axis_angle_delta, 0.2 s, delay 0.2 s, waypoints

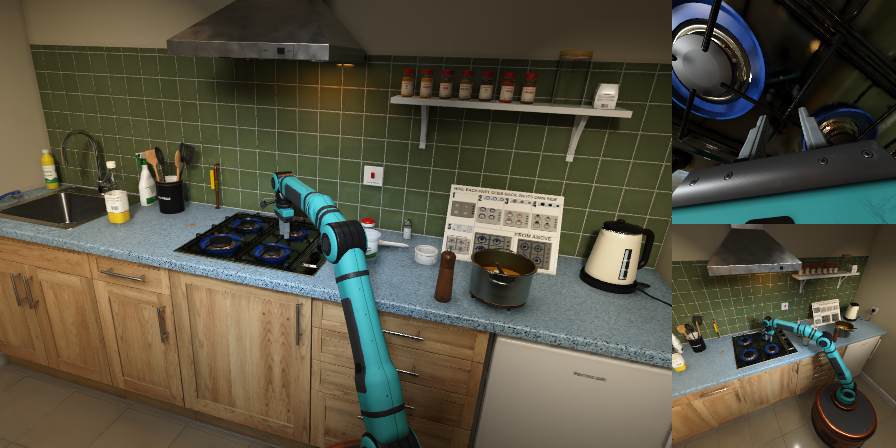R 471 784 37, 0 0 -100, 44 90 0, 42. Base. Camera -736 -373 720, 75 55 -36, 60 -80 3

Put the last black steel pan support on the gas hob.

position: -1.6 -6.7 3.4; rotation: -0.18 -0.15 -0.97 14.6
base: 0.0 0.0 0.0
